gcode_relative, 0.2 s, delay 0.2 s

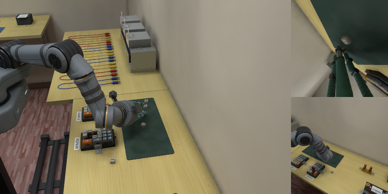R 620 74 31, 52 71 -47, -28 -38 -88, 31. Base. Camera 486 -831 687, 14 83 -54, 98 -17 -1

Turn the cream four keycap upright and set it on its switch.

G91 G1 X1.8 Y3.0 Z1.8 A-13.0 B9.4 C-0.9 S31.0
